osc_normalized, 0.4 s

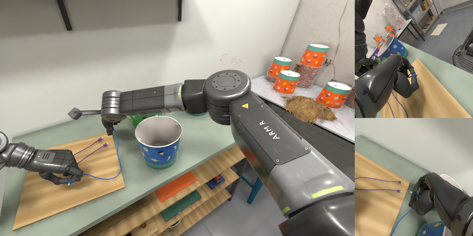R 646 8 121, 9 13 -99, 100 1 10, 0, tips 18 36 105, 19 56 107, 7 44 66, -10 40 59, -21 39 54. L 494 142 81, 1 -16 -99, 21 97 -15, 0, tips 17 -36 105, 19 -56 107, 7 -44 66, -9 -40 58, -21 -40 53. Base. Camera 92 -33 566, 72 -33 -61, -40 -92 2

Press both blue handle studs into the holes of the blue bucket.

[-0.388, -0.321, 0.412, 0.051, -0.519, 0.020, 0.99, 0.000, 0.000, 0.000, 0.000, 0.000, 0.000, 0.000, 0.000, -0.015, 0.001, 0.005, -0.007, -0.003, 0.007, -0.007, -0.001, -0.044, 0.331, -0.334, -0.134, 0.651, 0.99, 0.000, 0.000, 0.000, 0.000, 0.000, 0.000, 0.000, -0.007, -0.015, -0.005, -0.010, -0.011, -0.003, -0.007, -0.010, 0.000, 0.000, 0.000]
